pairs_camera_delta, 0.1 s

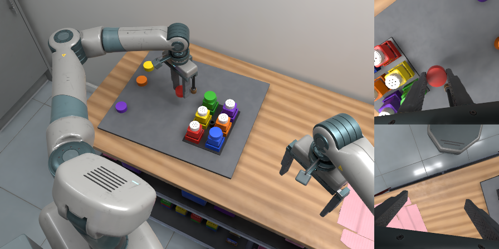R 294 165 916, 2 56 83, -59 -66 46, 128. L -21 -127 1340, 3 55 84, -67 -61 42, 43. Base. Camera 1958, -2 -56 -83

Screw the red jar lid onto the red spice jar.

R: position x=+0 y=+0 z=+0 rotation rx=+0.1 ry=+0.0 rz=+0.0 | L: position x=+14 y=+38 z=-35 rotation rx=-1.2 ry=-14.8 rz=-21.9 grip=-5 | base forward=+0 left=+0 turn_left=+0.0
